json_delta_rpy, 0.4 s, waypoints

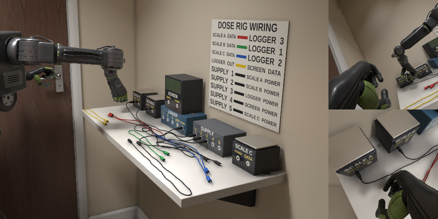R 567 -341 63, 46 40 -79, -18 -83 -52, 10, tips 17 29 107, 18 65 108, 6 43 74, -10 40 66, -21 39 59. L 409 -64 168, 40 -71 -59, -42 43 -80, 9, tips 18 -30 106, 17 -65 108, 6 -43 74, -10 -40 66, -22 -39 60. Base. Camera -1178 -1131 504, 93 28 -25, 29 -96 1

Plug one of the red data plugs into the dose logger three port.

{"right": {"position": {"x": -54.1, "y": -11.7, "z": -2.6}, "rotation": {"roll": -18.9, "pitch": 3.5, "yaw": 33.6}, "thumb": {"thumb_x": 0.1, "thumb_y": 0.0, "thumb_z": 0.0}, "index": {"index_x": -0.1, "index_y": -0.3, "index_z": 0.0}, "ring": {"ring_x": 0.0, "ring_y": 0.0, "ring_z": 0.3}, "little": {"little_x": 0.2, "little_y": 0.0, "little_z": 0.1}}, "left": {"position": {"x": 0.0, "y": -0.3, "z": 0.1}, "rotation": {"roll": 0.0, "pitch": -0.1, "yaw": 0.0}, "grip": 0.09, "thumb": {"thumb_x": 0.0, "thumb_y": -0.1, "thumb_z": -0.3}, "index": {"index_x": -0.2, "index_y": 0.0, "index_z": -0.8}, "middle": {"middle_x": -0.1, "middle_y": 0.0, "middle_z": -0.3}, "ring": {"ring_x": -0.1, "ring_y": -0.4, "ring_z": -0.2}, "little": {"little_x": 0.2, "little_y": -0.1, "little_z": 0.0}}, "base": {"forward": 0.2, "left": -0.1, "turn_left": 0.0}}
